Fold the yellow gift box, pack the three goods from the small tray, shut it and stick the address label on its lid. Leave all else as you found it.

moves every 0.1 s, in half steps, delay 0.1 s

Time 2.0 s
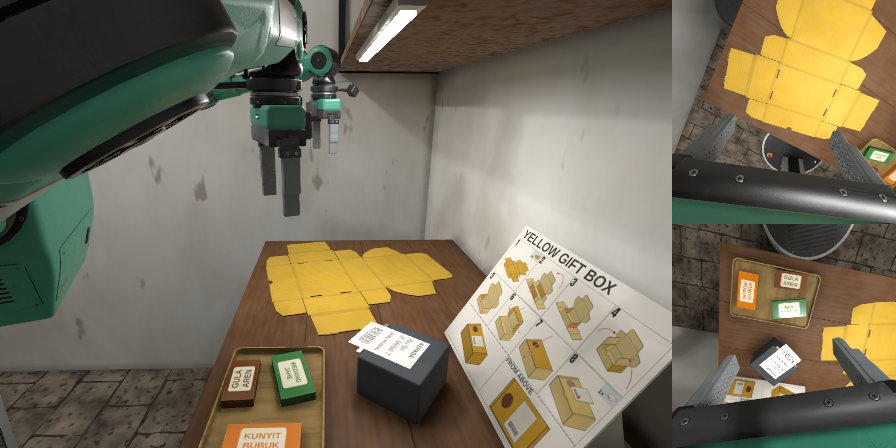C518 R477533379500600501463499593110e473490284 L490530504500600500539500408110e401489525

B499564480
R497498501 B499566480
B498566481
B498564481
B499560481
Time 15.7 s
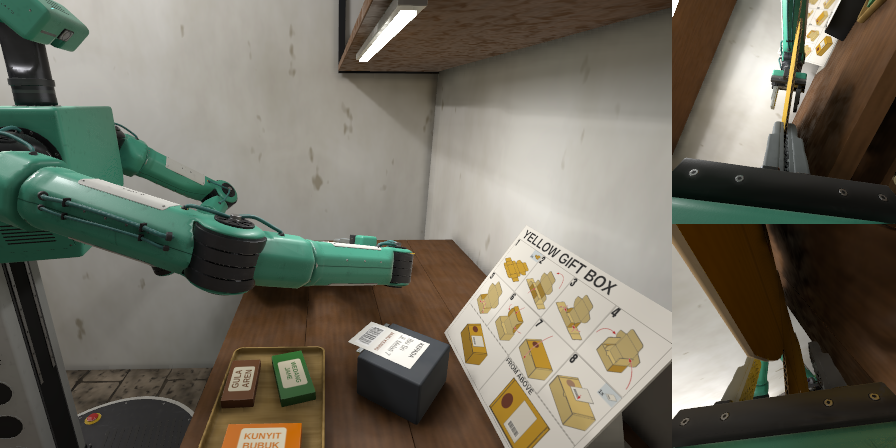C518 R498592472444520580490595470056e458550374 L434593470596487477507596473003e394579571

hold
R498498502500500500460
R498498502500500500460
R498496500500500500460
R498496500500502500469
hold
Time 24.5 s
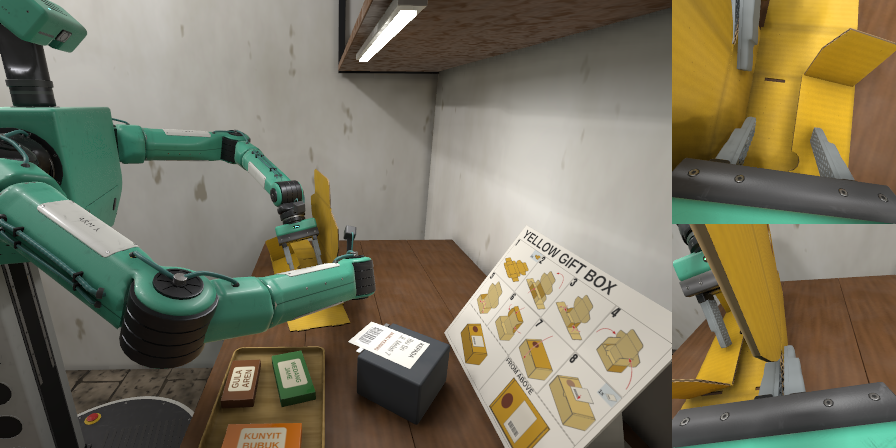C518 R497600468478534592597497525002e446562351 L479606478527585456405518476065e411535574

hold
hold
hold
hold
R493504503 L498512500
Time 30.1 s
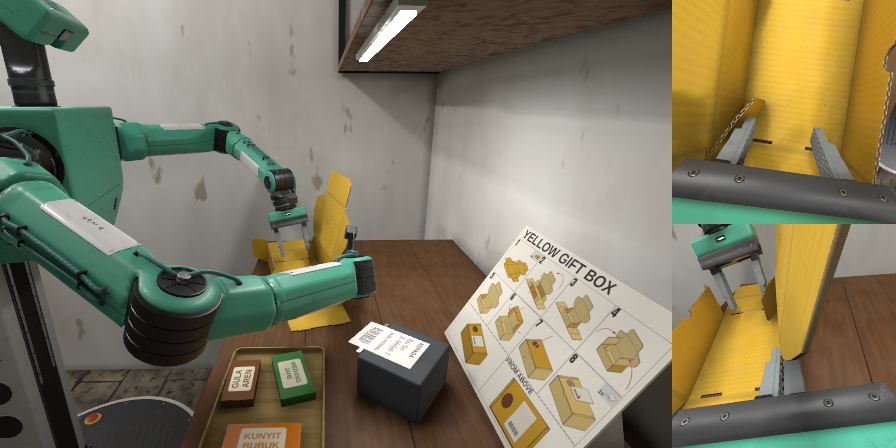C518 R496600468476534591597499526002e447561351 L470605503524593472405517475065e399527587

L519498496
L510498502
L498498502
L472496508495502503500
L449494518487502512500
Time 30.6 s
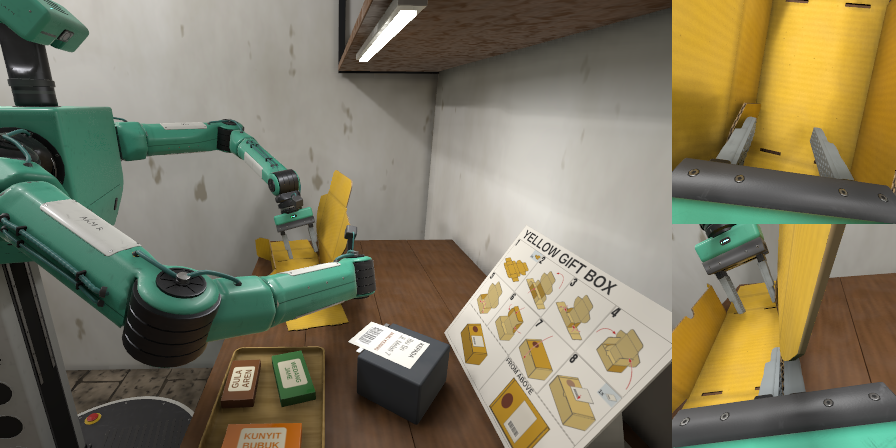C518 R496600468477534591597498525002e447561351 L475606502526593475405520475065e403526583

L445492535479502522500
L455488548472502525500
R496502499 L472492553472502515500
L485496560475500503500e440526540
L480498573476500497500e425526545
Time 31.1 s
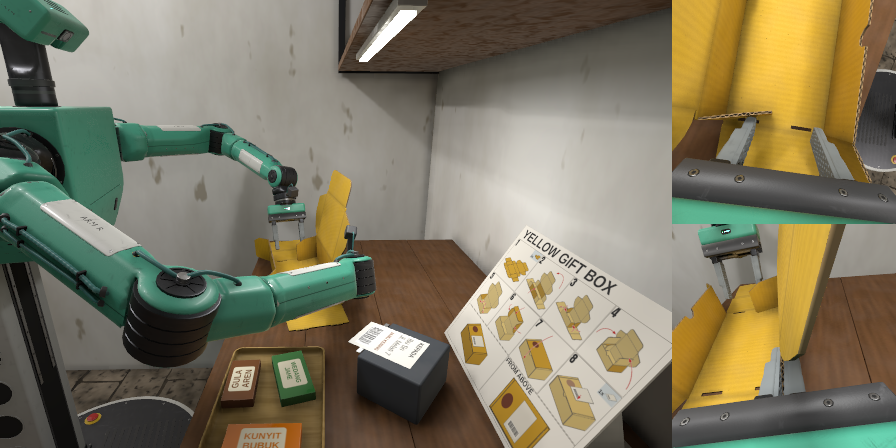C518 R496600468477534591597498525002e447561351 L464604512512590457403501475065e389531595

L462496580479500493500e414520547
L433498553485500495500
L409498515492500498500
L396500490
L392502479e432494522
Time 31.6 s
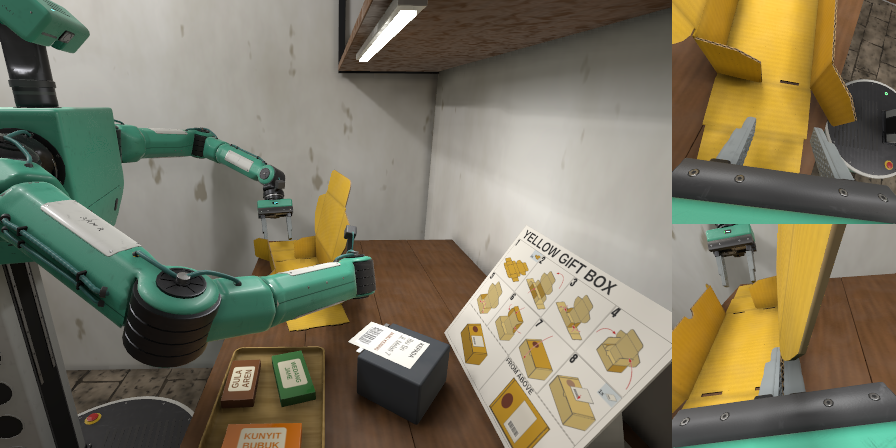C518 R496600469476534591597498526002e447562351 L450603527515581443403500475065e366535607

L395502475e439490518
L400504470
L421508450
L453508433
L506508432
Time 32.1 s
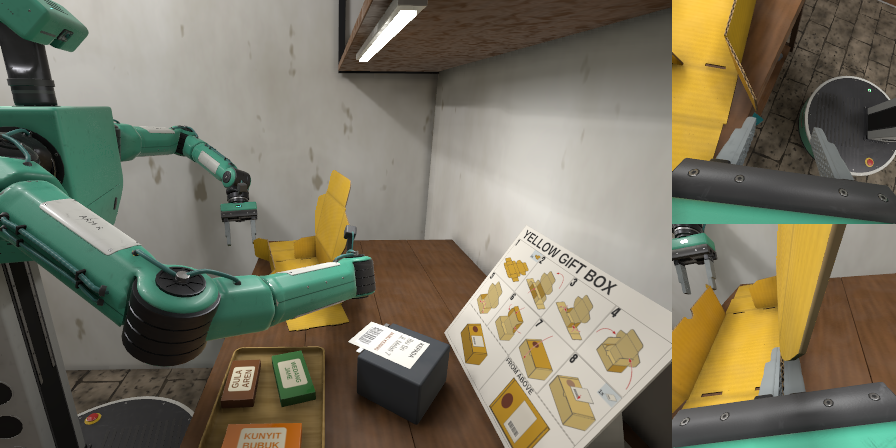C518 R496600468476534591597498526002e447562351 L423605519516581443403501474065e351534611

L552506450
L559504494502500500500e555500483
L546500534506500501500
L544496542506500501500
L553498530506500501500
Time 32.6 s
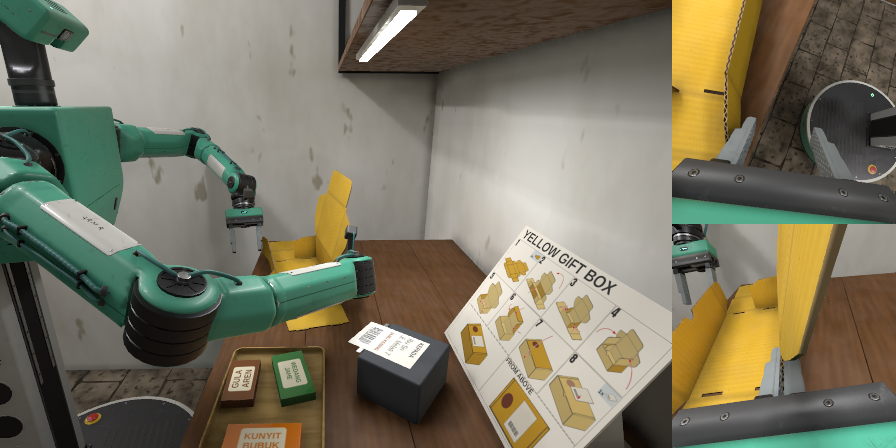C518 R496600468476534591597499526002e447561351 L432606512515582445403500474065e363535608

L559498511510500502500
L557498494512500503500
L553498474512500501500e570490468
L546498459512500503500e578490459
L533496452513500507500e577488457
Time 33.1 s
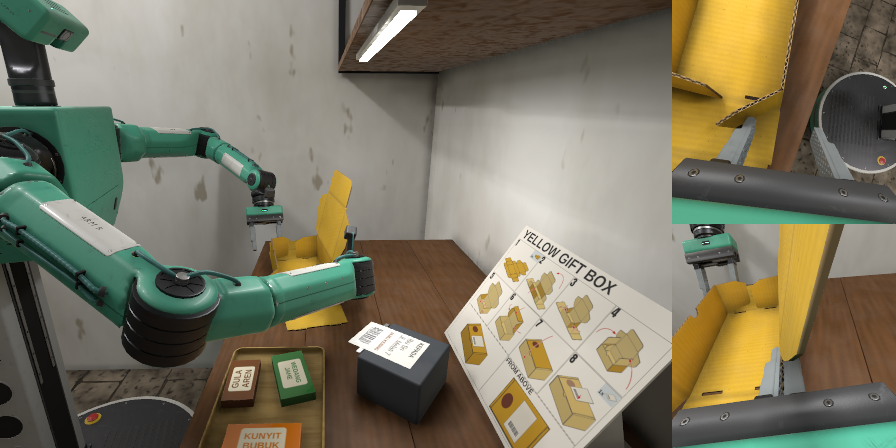C518 R496600468477533591597499525002e446561351 L447606514512587452403500475064e376534602

L517498448514500509500e573486454
L501496447516500510500
L490496451516500512500
L490498469
hold
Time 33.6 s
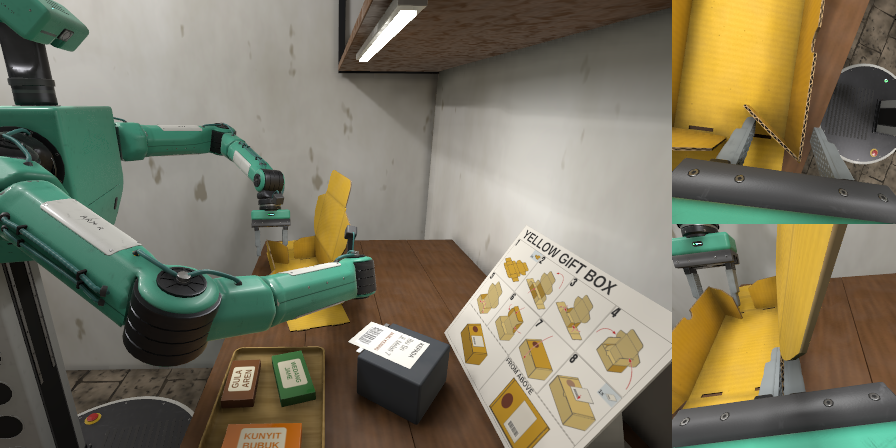C518 R496600468476533591597499526002e447561351 L451606500504593464403495474065e394530591

L496498499500500500500
hold
hold
hold
L485498485503502503500
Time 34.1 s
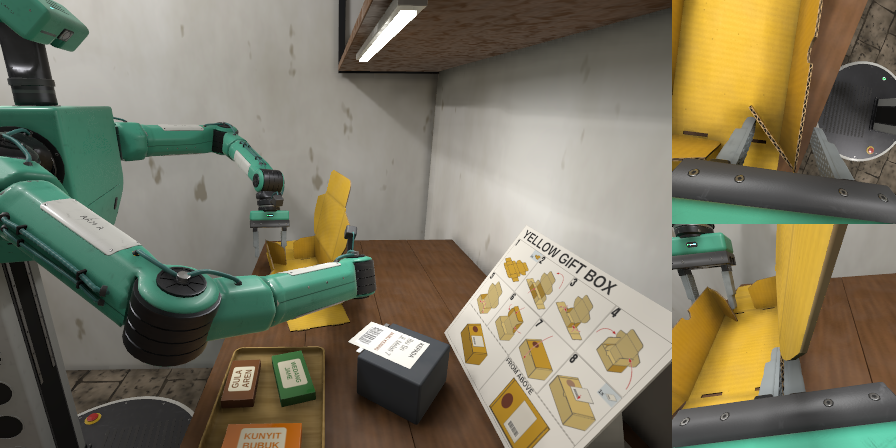C518 R496600468476533591597499526002e447561351 L451606499503594466404494474065e396529590

L473498472505502507500
L472498476
L480498488502500502500
L489498494
L500498502
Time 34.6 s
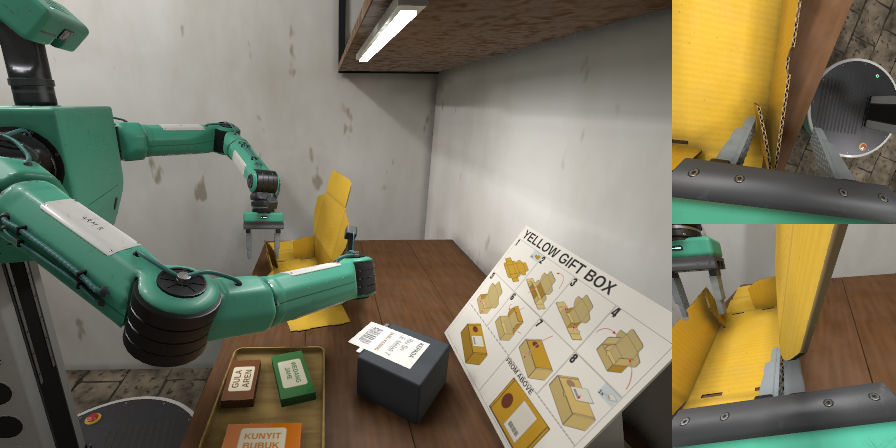C518 R496600468476533591597499526002e447561351 L446605495500595468404491475065e398529588

L520500521497500495500
L536500542494500491500e477504520
L529502557488500487500
L512502560483500482500
L493502560479498485500
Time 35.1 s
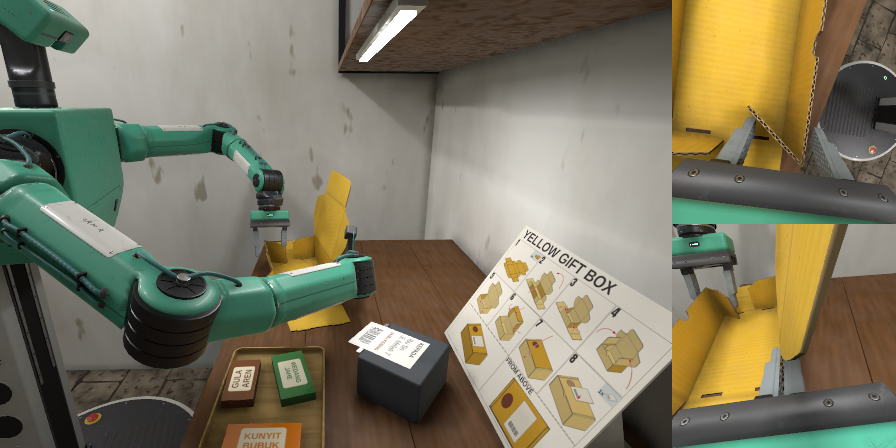C518 R496600468476533591597499526002e447562351 L451606502505593464403496475065e393530592

L480498555479498491500
L480486545487500495500e440502534
L486476536
L491480521
hold
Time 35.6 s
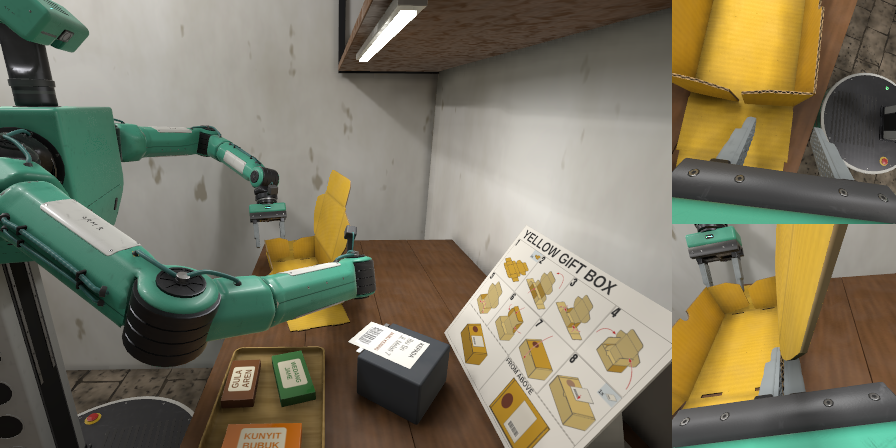C518 R496600468476533591597498526002e447562351 L448603516513586451403501475065e375532603

hold
hold
R498498498502500498500 L506488520495482513460
R499494496508500500500 L511474543486460528460
R499490494510500502500 L515464563479442541460
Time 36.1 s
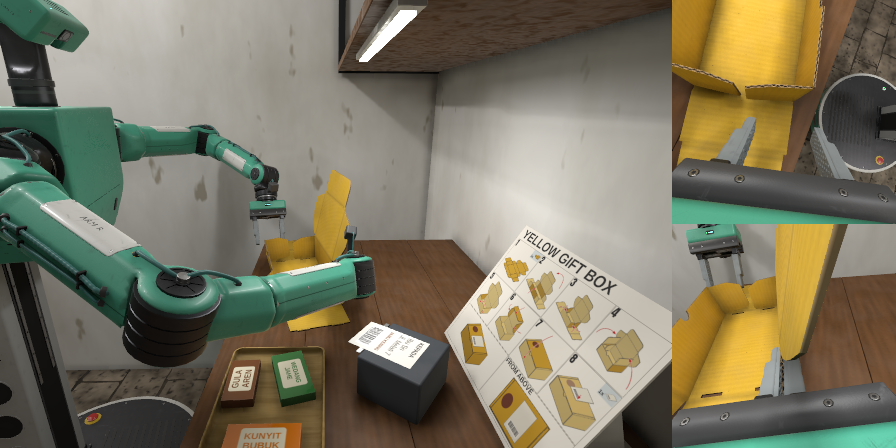C518 R496600468476533591597498526002e446562351 L449602519512586451405496470063e373532604

R499488496510500502500 L517460573475432548460e468488514
R499488496512500503500 L518464579475428550500e471486512
R499490496512500503500 L513476581475428552500
R501492494512500503500 L509490582475428552500
R501490496510500500500 L507500583475428550500
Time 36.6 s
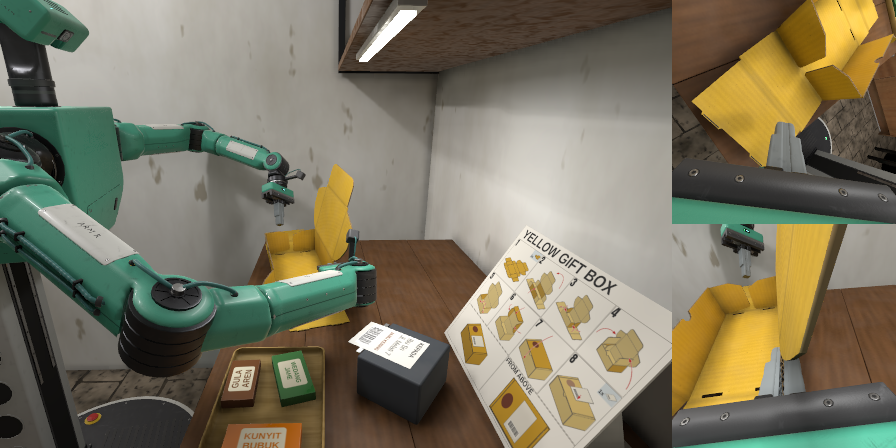C518 R496599467475524594597499526002e445565351 L453593539511578439451450428000e364530608

R498494498508500500500 L504520577475432548500
L505542564479440542500e491510502
L508570520489464524500
L511584470496488507500
L513552439
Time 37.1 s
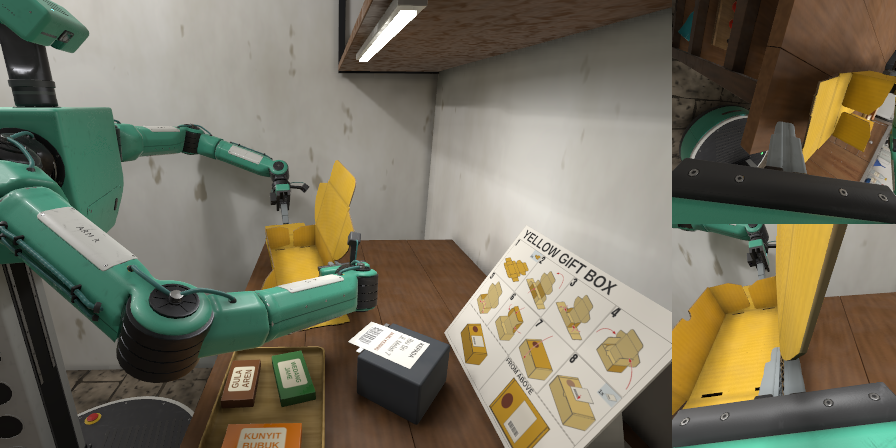C518 R497597466475519595597498526002e444567351 L455602556518571432517429431000e359533609

L517500432
L517462430504498493500e524482493
R496498499500500498500 L516446434504496489500e517474496
R496502501496500499500 L515446448510496490500e517468496
R497506503492500498500 L512456462516496493500e522462494
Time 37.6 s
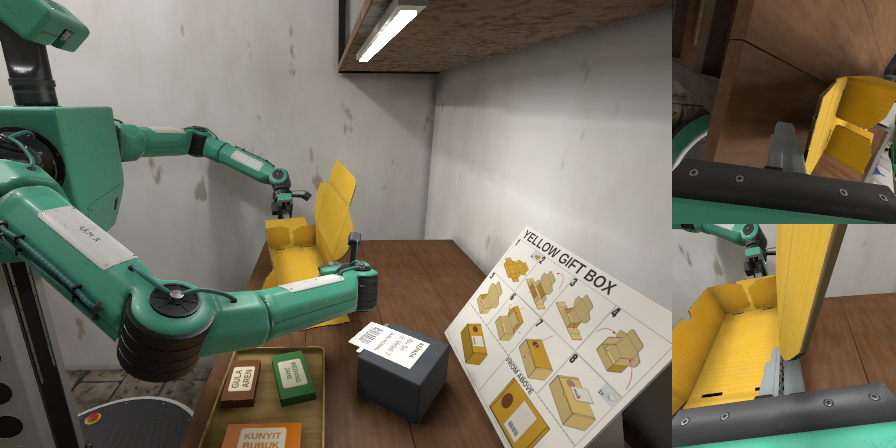C518 R497597466475519595597498526002e444567351 L460603539522571433516430431000e366533607

R499506504489502496500 L511462466518496494500
R497508503487502495500e511480504 L511466466520494492500
R497506503487500495500 L512468464522494492500
R497508503487500495500 L512470462524494491500
R497508503491500496500 L514474462526494491500
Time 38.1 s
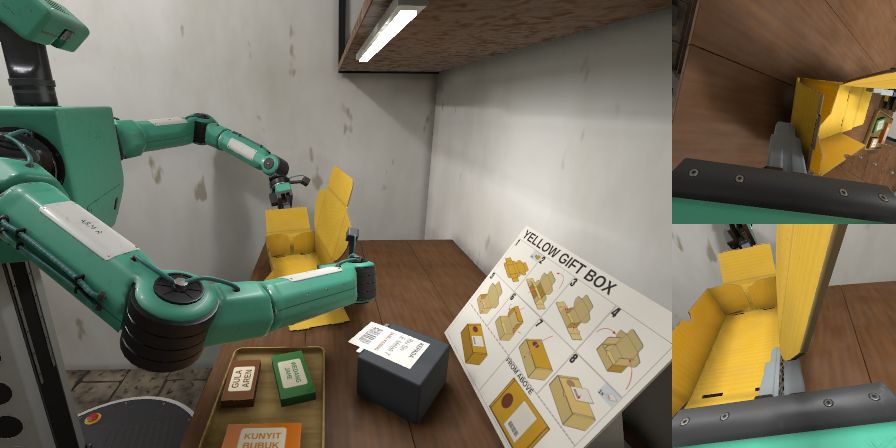C518 R496599468476529593597499526002e446563351 L464593529530579447516441420000e372521605

R498504502495500497500 L517474459531492490500
L522480443541488488500
L526484434550486484500
L518488455535490487500
L506494483
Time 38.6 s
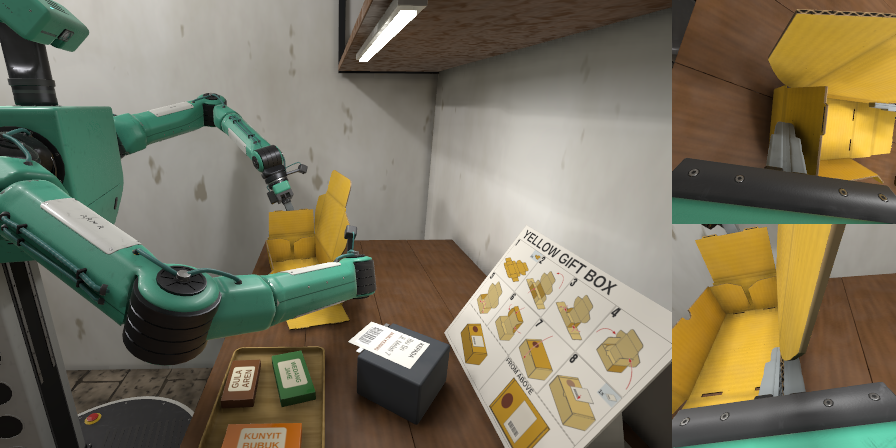C518 R496600468476533591597499526002e447561351 L470587516542588480518470406000e390503591

hold
hold
L504502491518496494540
L510504482535492489540
L512504480536492493540
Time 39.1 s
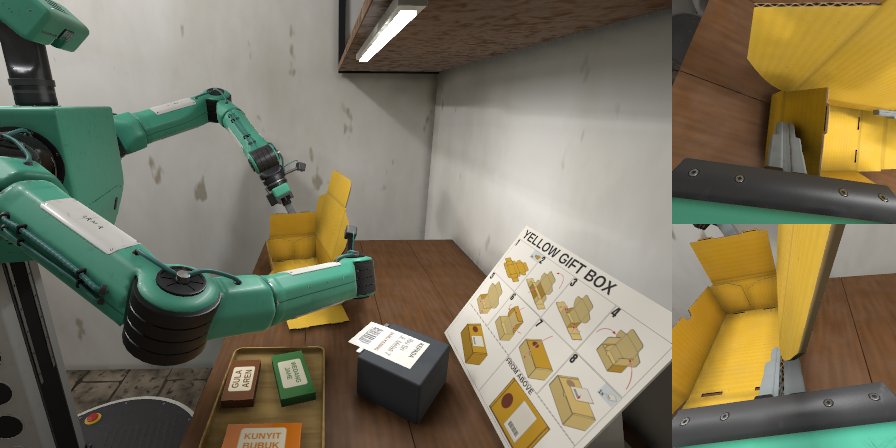C518 R496600468476534591597498526002e446561351 L471587513546588491520479404004e395500586

L509506488529492498540
L502516498518494500523
L498526502
L497540503e514522493
L497550505e516528491
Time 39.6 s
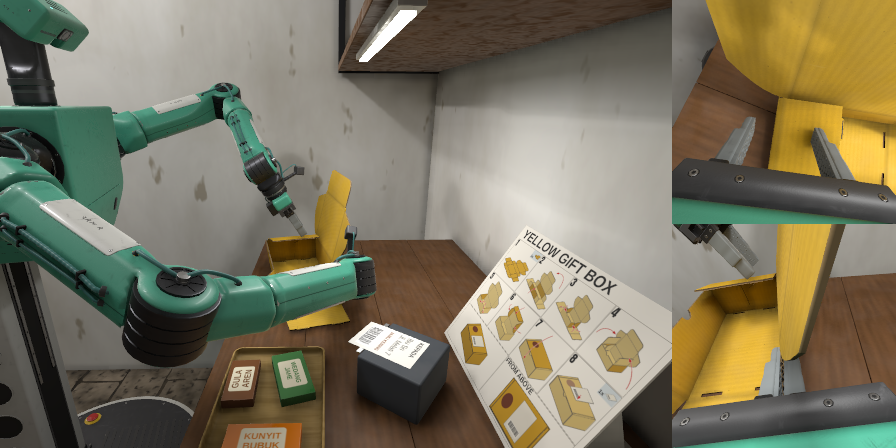C518 R496600468476534591597498526002e447561351 L473590511549586513525500403066e406498574

L497554505e515534495
L497554505e513534499
L496548509e507534504
L495542513e501542513
L496526511e500534510
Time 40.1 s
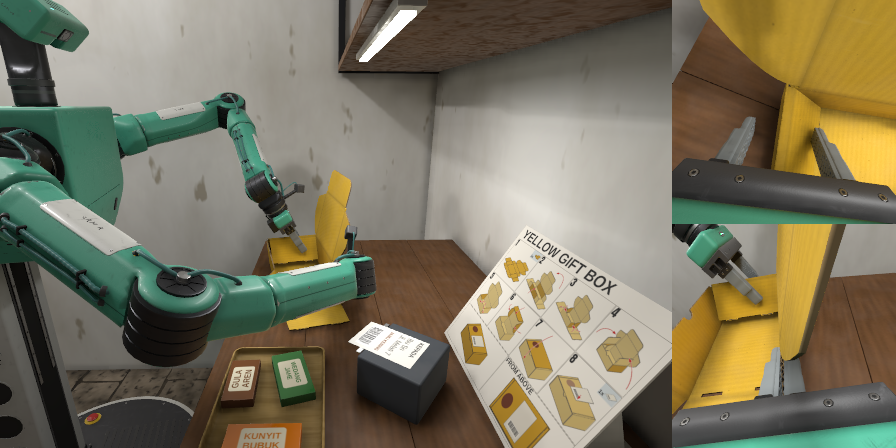C518 R496600468476534591597499526002e447561351 L473604512549586513525500403066e408506574

hold
L498500502
hold
L498498502500500500460
L498498502500500500460
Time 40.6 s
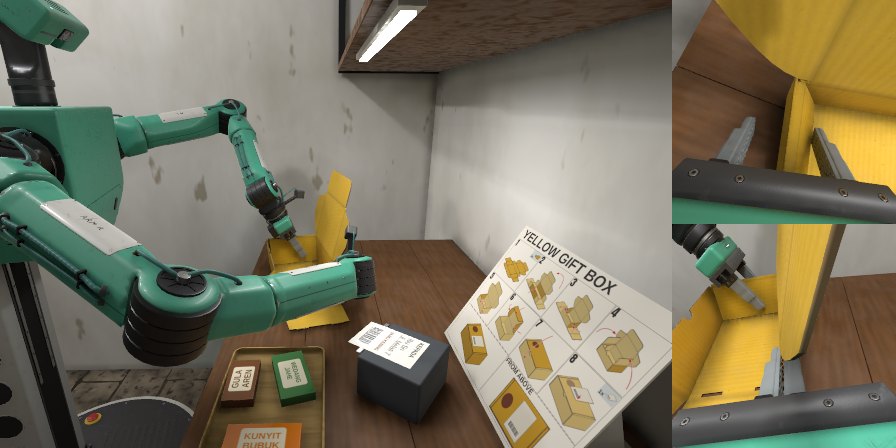C518 R496600468476534591597499526002e447561351 L473607513549586513525500403066e408510575

L498498502500500500460
L496500507502500500472
hold
R503500495498500498500
hold
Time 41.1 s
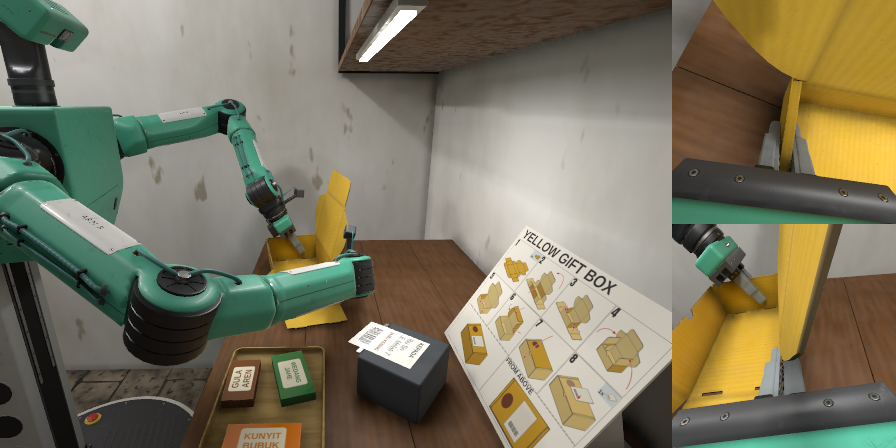C518 R495600469476533591597499526002e447561351 L473607513549586512525499403009e408510576

L498500502
L498498502500500500497
hold
L498496502
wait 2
L498510500
L498524500
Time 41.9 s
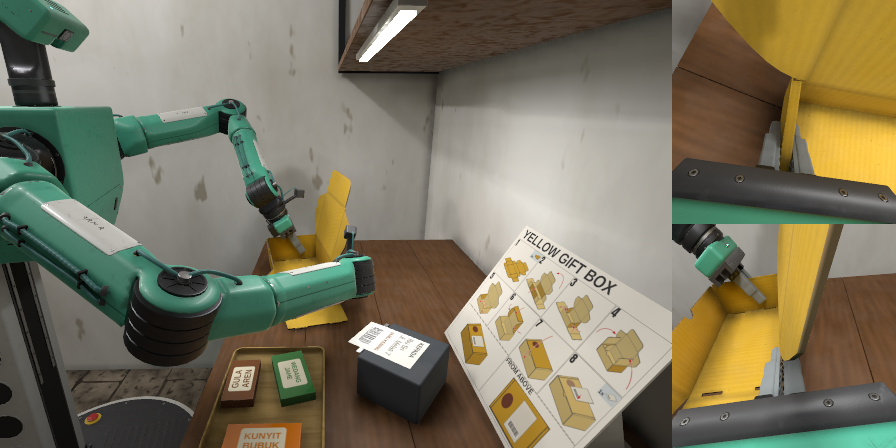C518 R496600469476533591597499526002e447561351 L473607513549586513525500403009e408510575

L498536500
L498546500
L498550500500500502500
L498548502500500502506
hold
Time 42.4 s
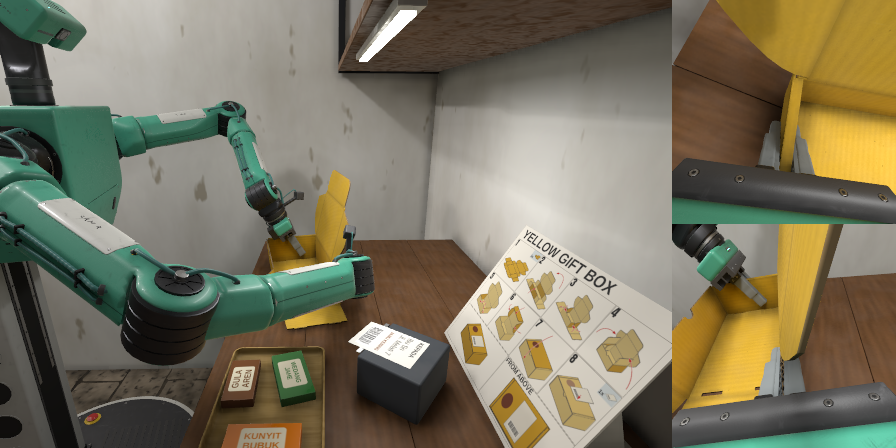C518 R495600469476534591597499525002e447561351 L473609513550586513525500403009e409512575

L498534502500500502505
L500518502e505506495
L500506502500500498500
L500504500
hold
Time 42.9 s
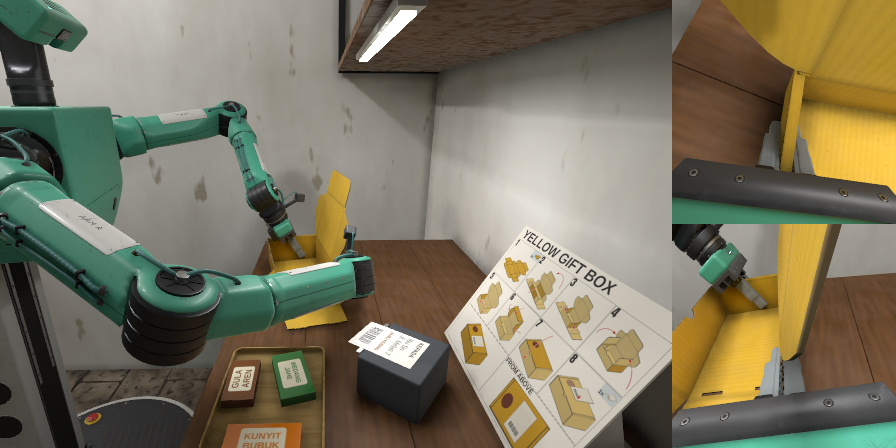C518 R496600469476533591597499526002e447561351 L473610513548587513526500403010e409512575

hold
R501498494498500498540 L500504500500500498490
R503496488498500498540
R508488463495500497540
R510482443489500496536
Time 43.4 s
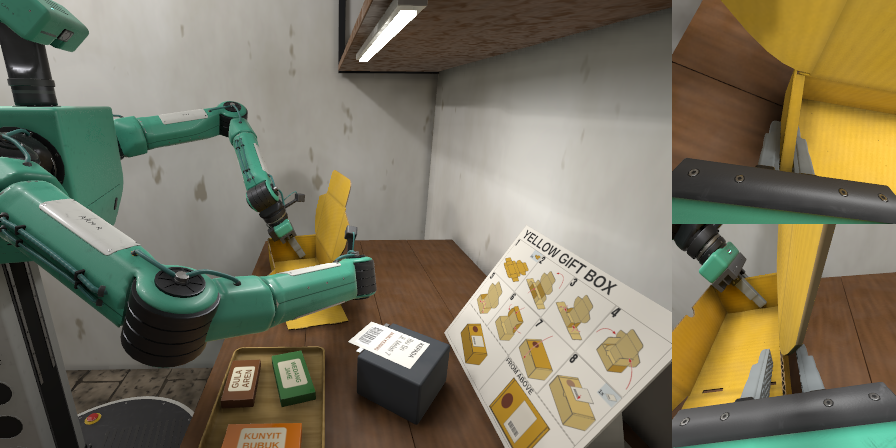C518 R497600465477535591597498526044e446560349 L473610513548587513526500403009e409512575

R505496450473500494500
R498512471455500490500
R496520483447502489500
R495520485449502489500e525428516
R496512489467500493500e519450516
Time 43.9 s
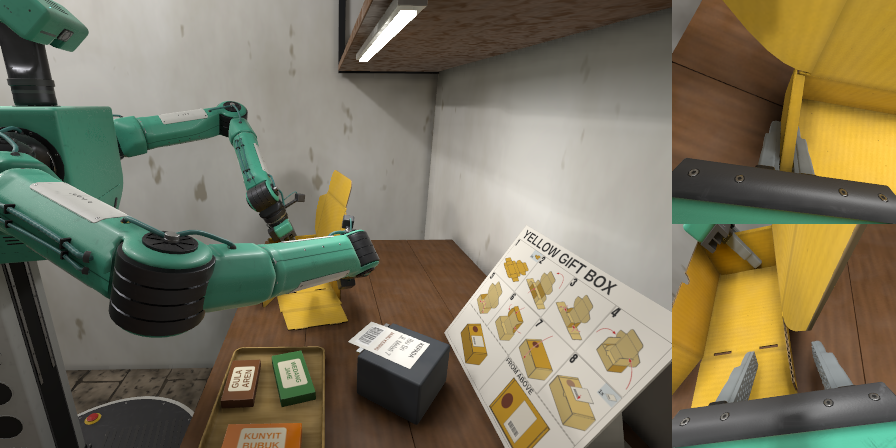C518 R497602456481565574597500525064e448547345 L473610513548587513526500403009e409512575

hold
hold
hold
R480500488498500498500 L500502502
R462502478495500497500 L500500502
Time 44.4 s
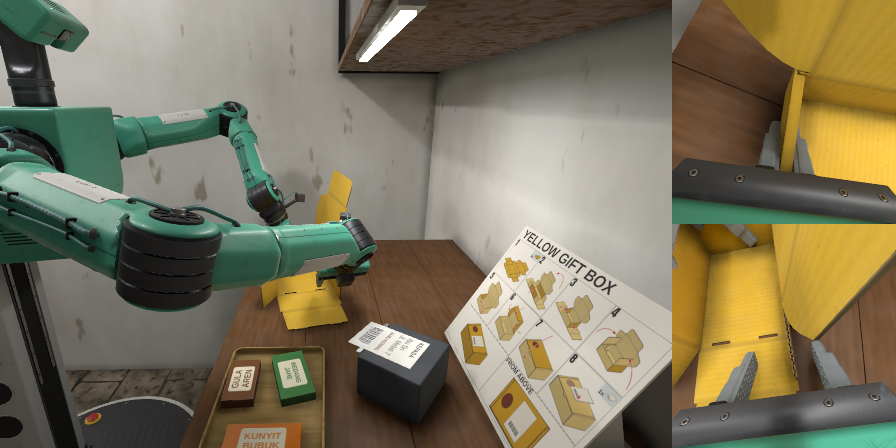C518 R496603455483572567597500525064e450540345 L473610513548587513526500403009e409512575

R453500480494500499500
R451498492492500498500
R450498504482500496500
R450498514475500495500
R455498527471500492500
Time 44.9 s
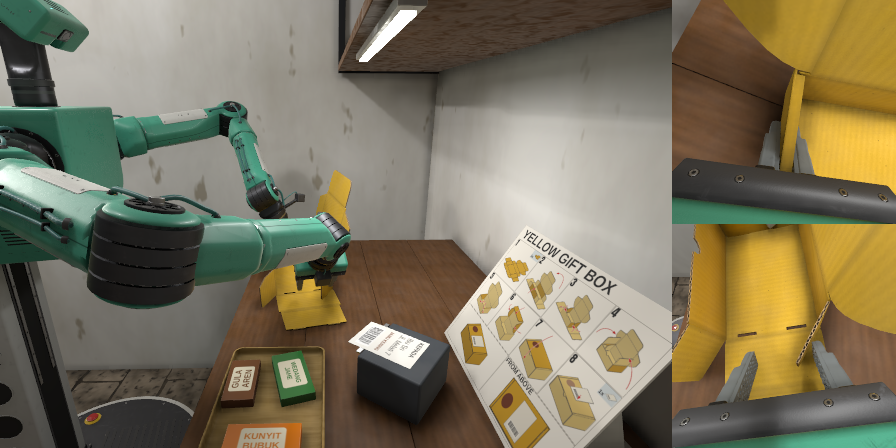C518 R485603452485580559597500525064e448536341 L473610513548587512525500403009e409512575

R461500537471500492500
R470502545478500487500e531460558
R484504548484500480500
R497504551487500477500
R510504551489502477500
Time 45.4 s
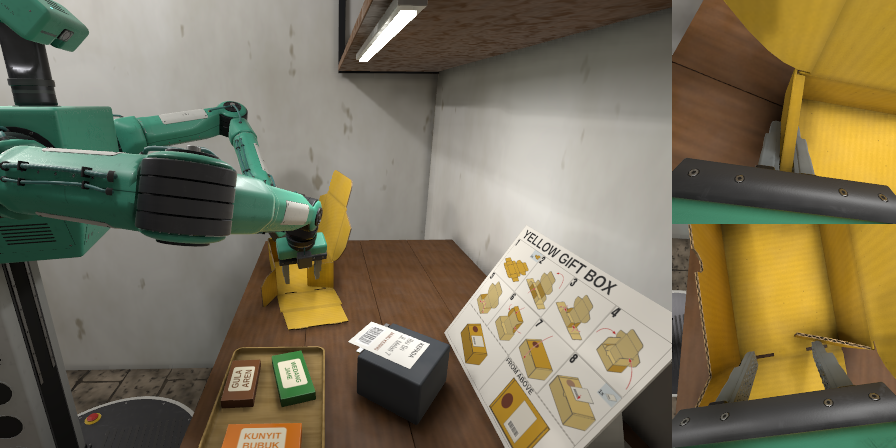C518 R477604463497591540597492525064e455525353 L473610513548587513526500403009e409512575

R519502545492502478500
R525502536494500482500
R522502523496500489500
R516500512
R507498504
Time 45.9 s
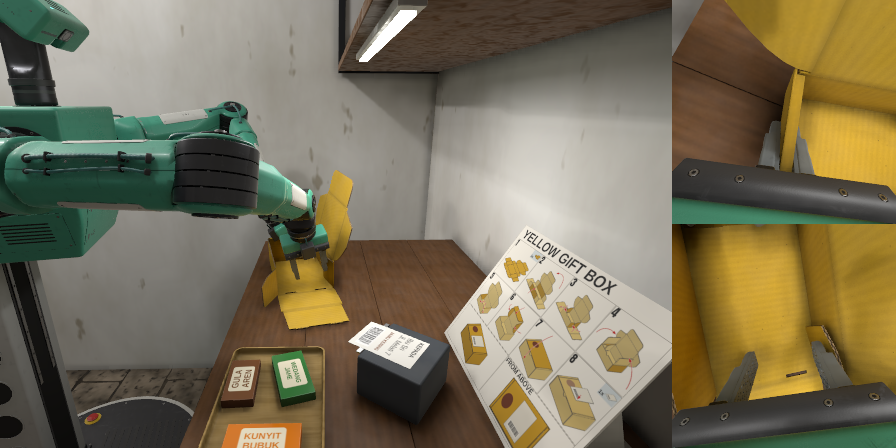C518 R482605473511593534595479524064e459521367 L473610513548587513526500403009e409512575

R498498498502500500500
R478496479503500507500
R462494459505498515500
R467492444508498528500
R482490439510498537500
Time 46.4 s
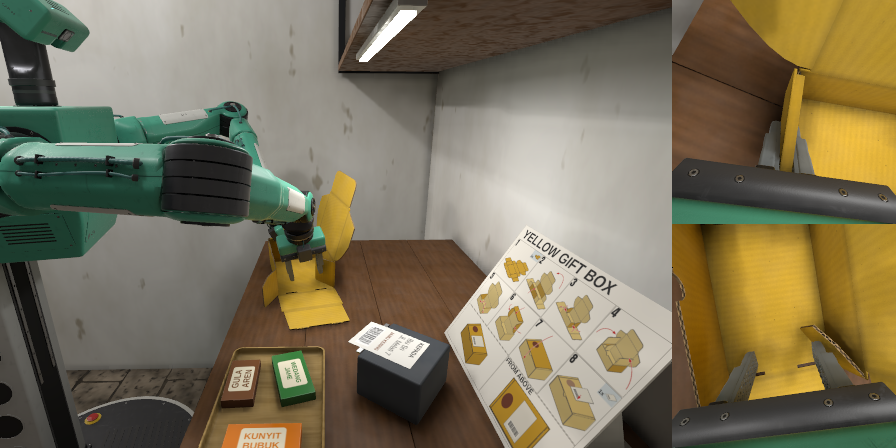C518 R478605468503593537596487525064e458522362 L473610513548587513526500403009e409512575

R502492441516498528500 L498500500
R516494442521500515500
R515496428523500507500e459528424
R504496413522500505500e449522415
R465498423516500503500
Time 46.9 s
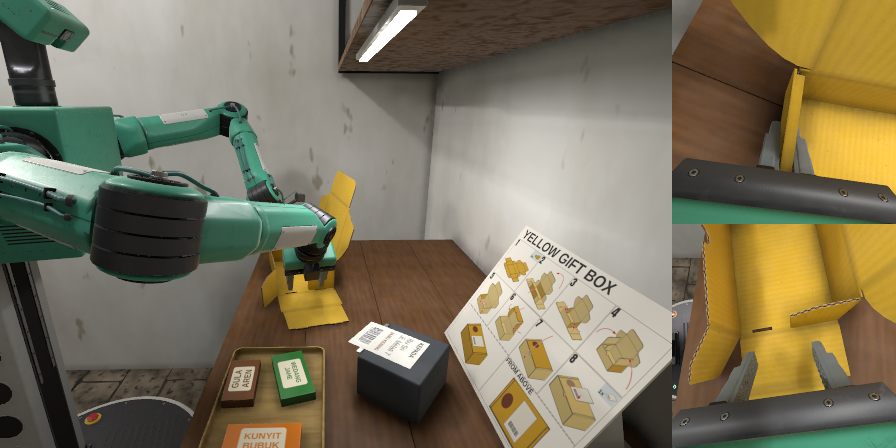C518 R481603449487584553597500525064e449530342 L473610513548587513526500403009e409512575

R426498443508500502500
R404500459
R396500468
R395502473e457492454
R396504480
